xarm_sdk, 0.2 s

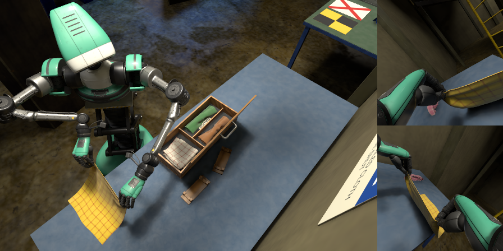R 484 -26 994, 33 14 -93, 92 -26 29, 0, tips 9 44 124, 18 48 124, 3 54 128, -12 44 121, -28 49 109. L 689 137 996, 41 -32 -85, -67 53 -52, 0, tips 16 -44 125, 23 -53 126, 4 -48 126, -13 -47 122, -27 -49 109. Base. Camera 1038 363 2069, -56 7 -82, 10 99 2
right.set_servo_cartesian([483.7, -25.9, 994.3, 162.9, -12.1, 78.1])
right.set_gripper_position(0)
right.move_thumb(8.7, 43.8, 123.7)
right.move_index(18.0, 47.6, 124.5)
right.move_middle(2.6, 54.1, 128.4)
right.move_ring(-11.8, 44.4, 120.6)
right.move_little(-27.9, 49.0, 109.3)
left.set_servo_cartesian([688.7, 136.7, 996.4, -148.6, 0.2, -128.3])
left.set_gripper_position(0)
left.move_thumb(16.4, -44.1, 124.8)
left.move_index(22.9, -53.0, 126.3)
left.move_middle(4.1, -48.2, 126.3)
left.move_ring(-12.7, -46.9, 121.7)
left.move_little(-27.2, -48.9, 109.4)
base.move(0.0, 0.0, 0.0)

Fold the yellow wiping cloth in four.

right.set_servo_cartesian([472.8, -12.2, 976.8, 164.8, -12.1, 78.7])
right.move_thumb(17.3, 64.8, 114.9)
right.move_index(19.6, 35.0, 119.6)
right.move_middle(4.6, 41.9, 122.5)
right.move_little(-27.8, 49.7, 109.3)
left.set_servo_cartesian([679.0, 151.1, 977.8, -149.3, 0.2, -128.3])
left.move_thumb(17.3, -65.6, 115.5)
left.move_index(20.3, -40.4, 121.1)
left.move_middle(4.8, -41.5, 122.3)
left.move_little(-27.3, -48.8, 109.4)
